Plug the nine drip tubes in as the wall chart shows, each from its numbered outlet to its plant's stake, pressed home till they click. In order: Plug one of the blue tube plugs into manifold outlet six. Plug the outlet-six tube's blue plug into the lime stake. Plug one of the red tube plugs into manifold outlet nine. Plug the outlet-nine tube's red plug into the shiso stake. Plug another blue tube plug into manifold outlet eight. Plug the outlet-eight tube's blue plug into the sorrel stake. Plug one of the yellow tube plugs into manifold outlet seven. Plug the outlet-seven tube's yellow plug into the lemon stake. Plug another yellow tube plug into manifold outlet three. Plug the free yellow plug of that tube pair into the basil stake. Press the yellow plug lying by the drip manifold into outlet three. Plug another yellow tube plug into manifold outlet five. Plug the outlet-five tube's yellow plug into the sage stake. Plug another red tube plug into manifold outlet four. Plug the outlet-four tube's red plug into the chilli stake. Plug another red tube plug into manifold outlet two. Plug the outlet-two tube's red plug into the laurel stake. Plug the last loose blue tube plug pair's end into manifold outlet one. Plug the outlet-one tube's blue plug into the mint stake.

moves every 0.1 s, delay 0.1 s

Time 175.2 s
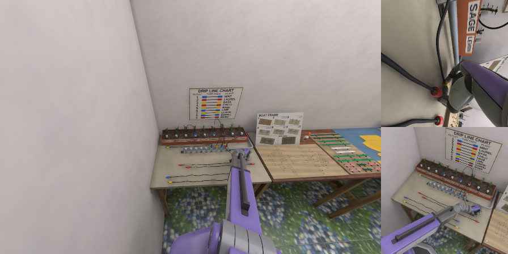C540 R621724412569571486521499598000t518540602i519563602m506534582r492530575l483531566e575676370

Rm500499496r500499496l501499496
Rm500499496r500499496l500499496
Rm500499496r500499496l501500496
Rm500499496r500499496
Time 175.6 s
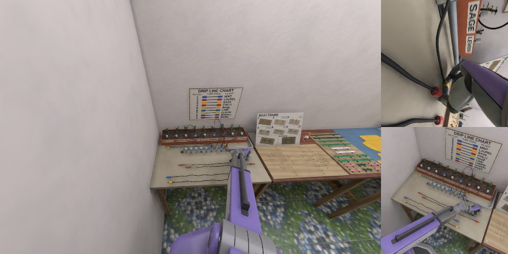C540 R621724412569571486521499598000t517540603i518563603m507532576r492529569l483530559e575676370

R501499500m500499496r500500496l500500498
R500496501
R500492504t504518485m500500497r500500497
R499488507500500501500t503515488i503484491r500500496l500500499
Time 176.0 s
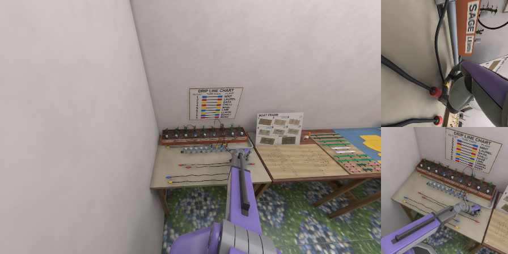C540 R621723412569571485521500598000t517540603i519563603m507531572r492529566l483531557e575675370

R499485510501501505500t502511492i502489495m500500497r500500496l500501498
R500484513502502510500t501508494i501493497m500500498
R500482515504503515500m500501499l501500500
R500482517505504518500l501500501
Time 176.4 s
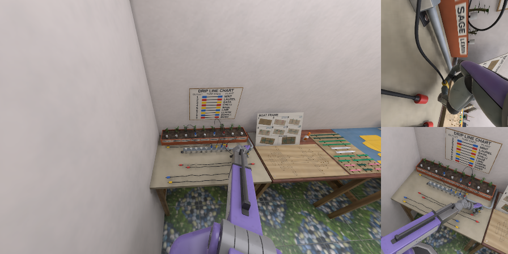C540 R620718416563576485523500597000t518539603i519563604m507532569r492528563l483531555e576670373

R500482517505504520500
R501483518505504521500
R501484518506504520500t502511493i502490495r500501500l500500502
R501484519506505520500t502513492i502488494
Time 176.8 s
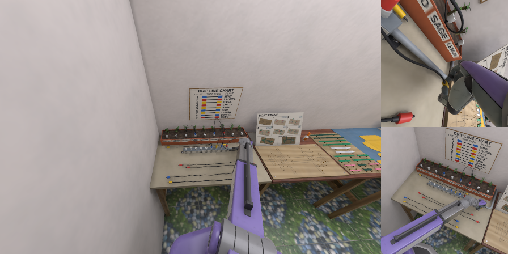C540 R620711424537592489529500596000t518539602i519563604m507532569r492529563l483531555e587657380

R500485519506505520500t502512492i502489494
R500486518505504520500t502509494i501492496l501500500
R500486518505504520500t502512493i502489495l501500500
R500486519505504520500t502510494i502492496
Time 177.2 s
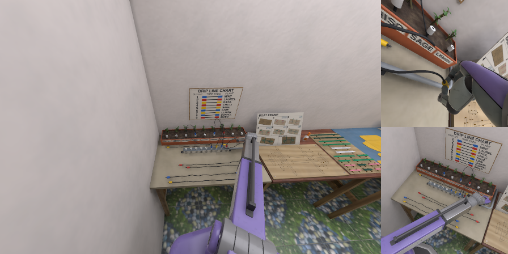C540 R619707431515599493533502594000t518539602i518563604m507532569r492529564l483531556e593652384

R501486519506505521500t502512493i502489495
R501488519506505521500t503514491i503487493
R501488519505505520500t503516489i503485491l500500501
R500488519505504520500t503518487i503483489
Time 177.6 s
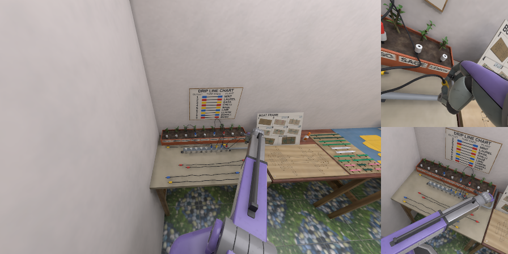C540 R618702439487599500539505592000t518539602i520562604m507532569r492529564l483531556e604648389

R500489519505504520500t503517488
R500489519506504520500t503514490i503488493r499500499l501500500
R500490519506505520500t503516489i503486492
R500491520506505520500t503518487i503484490l501500501
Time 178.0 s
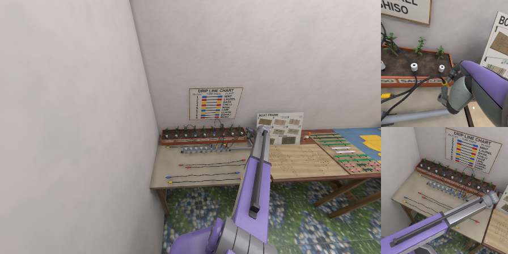C540 R617698447462592508542509590000t518539603i520562604m507532569r492529564l483531556e613647394

R500492520505505520500t503520485i502481487
R500492520505504520500
R499493520505504520500i503482488
R499495521505504518500t504521485i503481488
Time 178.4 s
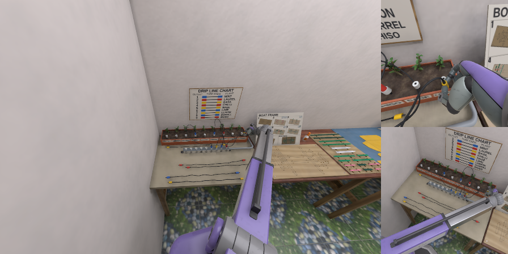C540 R616694455440578517544515589000t517540603i519562604m507532569r492529564l483531556e622649399

R498500519504503513500t504522483i504481487
R498504515502502507500t504520485i504482489
R498504509t504516488i502486492r500500498l500500499
Rt503512492i501490495m500499499r500499498
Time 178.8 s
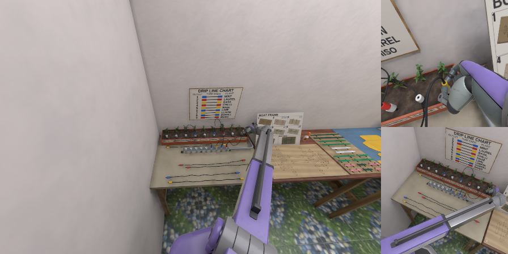C540 R615695462429567522545518588000t517540603i519562604m507532569r492529564l483531556e627654404

Rt503510493i502492496m500500499
Rr500500499l501500501
Rm500500501
hold
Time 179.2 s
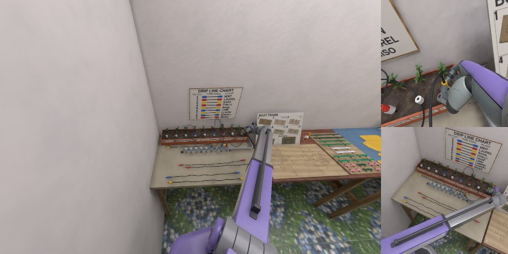C540 R615695463429567522545518588000t519539603i519563604m507532569r492528563l483531555e627654405

hold
hold
R499498499
hold
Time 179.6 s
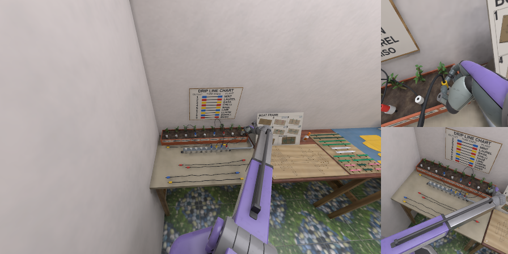C540 R615695463429567522545518588000t519539603i519563604m507532570r492529563l483531555e627654405

hold
hold
hold
hold
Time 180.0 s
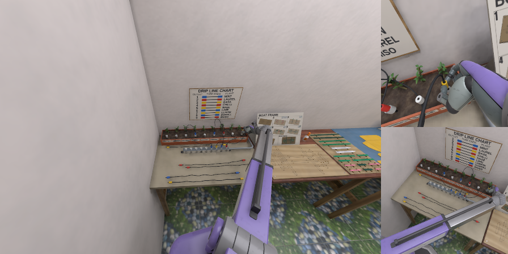C540 R615695463429567522545518588000t519539603i519563604m507532570r492529563l483531555e626654405

hold
hold
R501501499505500499500
R502503499509500498500
R502504499508500498500
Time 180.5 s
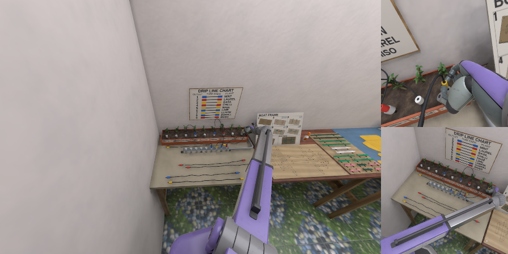C540 R615695463430567525545514588000t519539603i519563604m507532570r492529563l483531555e626655404

R501504499t502513492i501488495l501500502
R500505499t501511494i500491496
R499506499t501511493l501500501
R499507500t502512492i502490495r499500500
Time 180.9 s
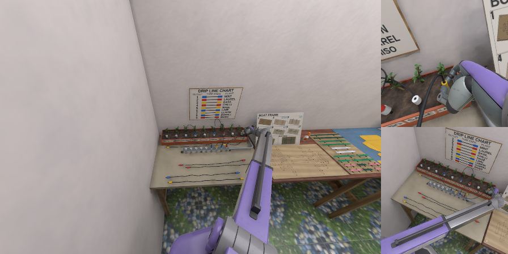C540 R616697463431567528545509589000t519539603i518563604m507532570r492529563l483531556e626658402

R499508500t501514491i502488494
R498508500t502516489i503486492
R498509500t501518487i503484491
R498510500t501520485i503483490
